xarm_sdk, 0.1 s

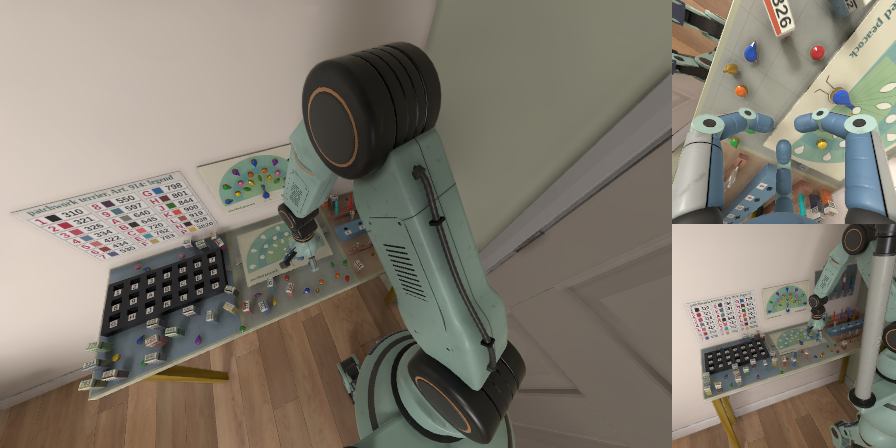R 388 120 867, 1 1 -100, 100 6 1, 27, tips 0 -21 133, 18 10 133, -19 11 133. Base. Camera 38 179 1532, 54 -25 -81, -42 -91 0
arm.set_servo_cartesian([387.6, 120.0, 866.6, 179.6, -0.3, 93.3])
arm.set_gripper_position(159)
arm.move_thumb(0.0, -21.2, 132.8)
arm.move_index(18.5, 10.5, 132.7)
arm.move_middle(-18.6, 10.5, 132.7)
base.move(0.0, 0.0, 0.0)

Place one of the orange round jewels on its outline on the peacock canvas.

arm.set_servo_cartesian([343.3, 111.2, 859.7, 180.0, -0.2, 93.8])
arm.set_gripper_position(160)
arm.move_thumb(0.0, -21.3, 133.1)
arm.move_index(18.5, 10.6, 132.6)
arm.move_middle(-18.7, 10.6, 132.7)
base.move(-0.2, 0.1, 0.0)
